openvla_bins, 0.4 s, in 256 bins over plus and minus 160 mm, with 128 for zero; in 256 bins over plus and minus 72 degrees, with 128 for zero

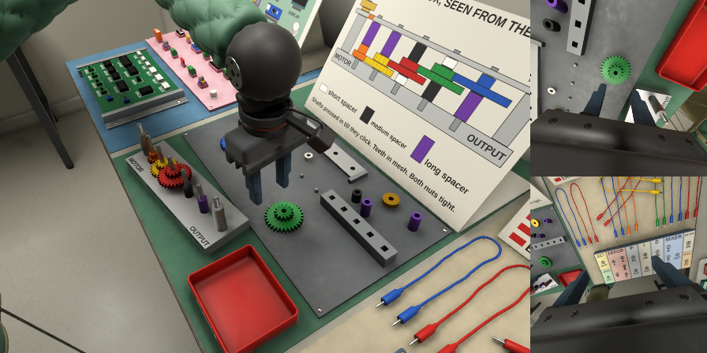R 236 79 195, 4 72 70, 51 59 -63, 110. L 6 17 584, 4 72 70, -77 47 -44, 43. Camera 485, -4 -72 -70

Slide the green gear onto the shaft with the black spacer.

128 128 128 128 128 128 255 143 139 129 128 128 128 100
